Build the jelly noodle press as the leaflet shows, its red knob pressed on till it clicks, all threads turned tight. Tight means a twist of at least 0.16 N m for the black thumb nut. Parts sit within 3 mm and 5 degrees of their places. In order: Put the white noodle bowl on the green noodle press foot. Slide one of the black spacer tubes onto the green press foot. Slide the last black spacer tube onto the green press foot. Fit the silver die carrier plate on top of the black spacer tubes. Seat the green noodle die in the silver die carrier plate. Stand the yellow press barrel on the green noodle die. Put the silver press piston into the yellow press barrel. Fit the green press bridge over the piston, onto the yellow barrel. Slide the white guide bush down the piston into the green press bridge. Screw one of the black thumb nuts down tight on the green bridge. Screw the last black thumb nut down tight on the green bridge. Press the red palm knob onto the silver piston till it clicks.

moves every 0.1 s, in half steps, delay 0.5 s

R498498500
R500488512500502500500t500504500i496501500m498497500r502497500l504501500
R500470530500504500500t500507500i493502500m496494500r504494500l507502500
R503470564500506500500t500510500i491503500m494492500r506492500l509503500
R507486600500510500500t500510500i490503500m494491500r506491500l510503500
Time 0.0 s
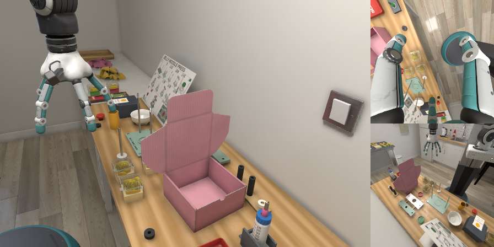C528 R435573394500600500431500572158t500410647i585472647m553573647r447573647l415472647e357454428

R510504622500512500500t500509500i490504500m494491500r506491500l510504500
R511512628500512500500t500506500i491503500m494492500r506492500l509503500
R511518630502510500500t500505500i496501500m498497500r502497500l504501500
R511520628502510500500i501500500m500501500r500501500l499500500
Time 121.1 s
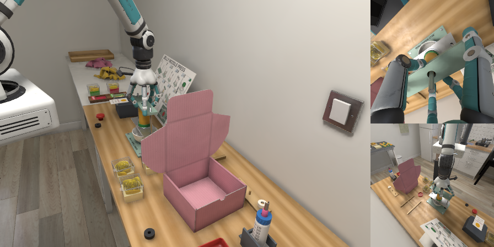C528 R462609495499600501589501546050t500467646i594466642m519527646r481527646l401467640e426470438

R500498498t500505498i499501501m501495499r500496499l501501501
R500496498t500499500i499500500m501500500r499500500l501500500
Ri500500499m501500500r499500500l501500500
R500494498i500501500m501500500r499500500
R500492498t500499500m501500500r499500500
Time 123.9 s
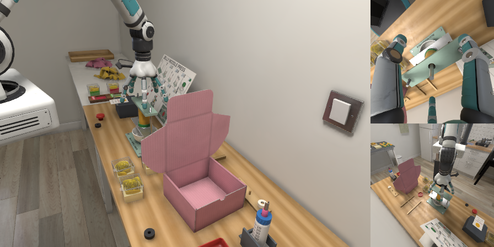C528 R462601495499600501589501546158t500411647i586472647m553573647r447572647l415472647e423466435

R560418481t500505499i490503499m494492499r506492499l510503499
R581436476t500504500i489503500m494492500r506491500l510503500
R599460471t500505500i490503500m494492500r506491500l510503500
R607480468t500506500i489504500m494491500r507491500l510503500
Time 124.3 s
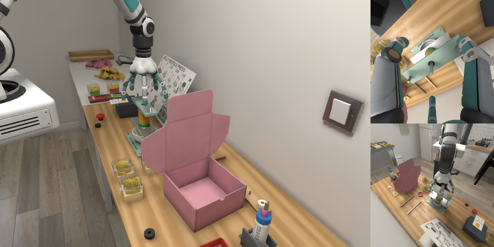C528 R462596495499600501589501546152t500418647i581474647m550569647r450568647l420474647e422464432

R608490468t500507500i489504500m493491500r507490500l511503500
R607492468t500508500i489504500m493491500r507490500l511504500
R606492464t500508500i489504500m493491500r507490500l511504500
R605492460t500508500i488504500m493490500r507490500l511504500
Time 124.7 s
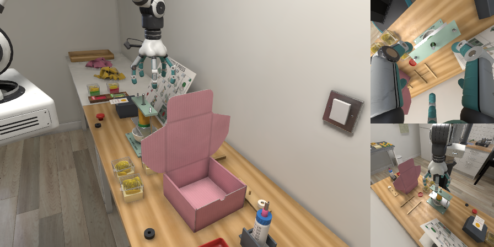C528 R474580492499600501589501546129t500426646i568478646m543558647r458558646l432478647e423460425

R603492455500502498500t500508500i489504500m493490500r507490500l511504500
R599494447t500509500i489503500m493490500r507490500l512504500
R594494438t500510500i489503500m493490500r507490500l512504500
R589492430t500511500i489503500m493490500r507490500l512504500
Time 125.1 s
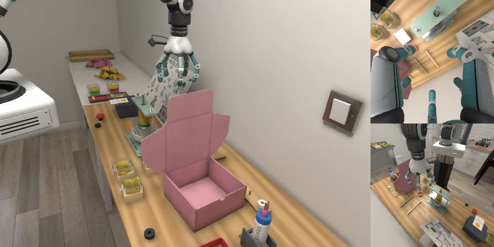C528 R498577485498600501589501546107t500434647i556482646m535548647r466547647l444482647e433465424

R582492423t500511500i489504500m493490500r507491500l512503500
R577492416t500511500i490503500m493491500r503496500l506502500
R568492411t500511500i495502500m497495500r503496500l506502500
R561492406t500511500i496501500m497496500r502497500
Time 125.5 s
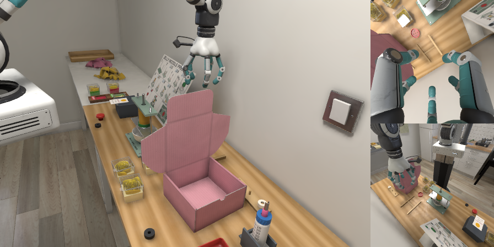C528 R520576476498600501589501545082t500444647i543486647m527537647r474536647l457486647e444472422

R552494401t500509500i499500500r501499500l501500500
R548492398t500504498i491503497m494492497r505493497l509503497
R543492395t500501500i499500500m500500499r501499500l501500500
R539494395t500503500
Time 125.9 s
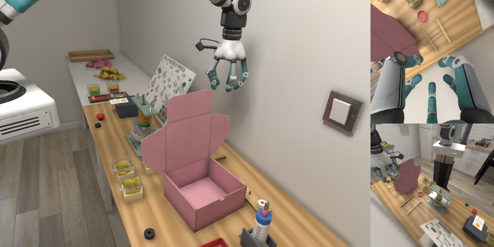C528 R538574459498600501589501545055t500458647i531490647m519526647r481526647l470490647e453477416

R539498395498502498500t500506498i495502497m497496497r504495497l506502497
R540504397t500500501i502500501m501502501r499501501l498500501
R534528404t500499500i501500500m501501501r500501500l499500500
R530552415t500505499i494502498m497495498r504495498l506502497
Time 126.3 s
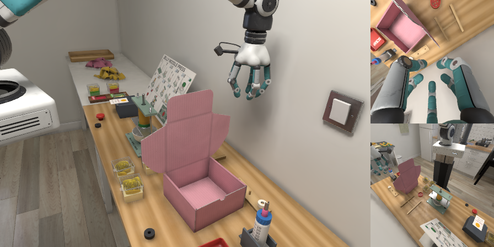C528 R551573438498600501589501545042t500469646i527491646m516522647r483523646l473491647e459479408

R521578438t500501501i502499501m501502501r499502501l498499501
R513598464t500500501
R504608485
R497610494t500499500
